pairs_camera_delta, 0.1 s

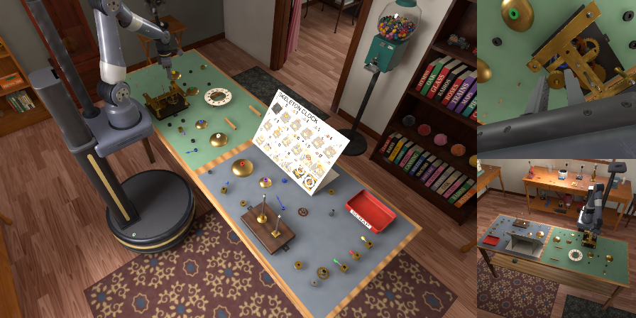R -379 -463 1593, 1 64 76, 21 75 -63, 26. Base. Camera 1099, -1 -64 -77

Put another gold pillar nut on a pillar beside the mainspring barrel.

position x=-20 y=-1 z=-5 rotation rx=-0.1 ry=-2.8 rz=-2.7 grip=-8 | base forward=+0 left=+0 turn_left=+0.0
